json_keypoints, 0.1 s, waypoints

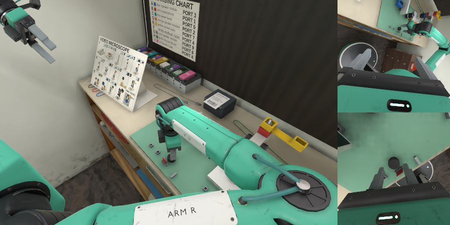R 479 -254 70, 0 0 -100, -75 -66 0, 47. L 406 146 406, 13 -64 -76, -17 -77 62, 110. Camera 132 -470 651, 62 40 -68, 52 -85 -3
{"right": {"points": [478.7, -253.9, 190.0, 503.7, -231.9, 70.0, 453.5, -276.3, 70.1]}, "left": {"points": [390.3, 222.6, 497.0, 394.4, 95.9, 446.5, 416.9, 195.4, 365.9]}}

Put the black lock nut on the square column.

{"right": {"points": [477.2, -253.2, 175.2, 502.2, -231.3, 55.1, 451.6, -275.3, 55.3]}, "left": {"points": [390.0, 222.4, 496.9, 394.2, 95.7, 446.3, 416.5, 195.3, 365.8]}}
